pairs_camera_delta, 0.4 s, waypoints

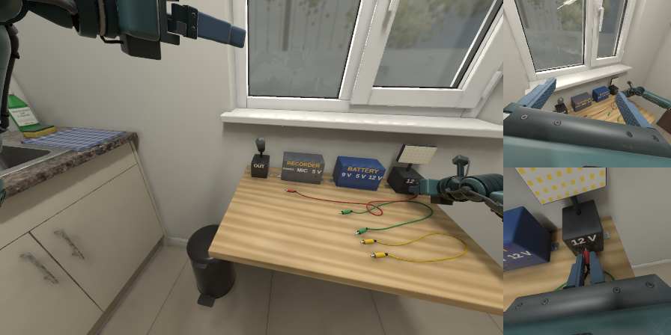R 576 78 616, 15 15 98, 98 11 -17, 11. L -62 -200 260, 69 -26 67, 69 51 -52, 110. Base. Camera 425, 0 -87 -50

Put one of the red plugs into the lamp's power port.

R: position x=+2 y=-5 z=+9 grip=-11 | base forward=+0 left=+0 turn_left=+0.0
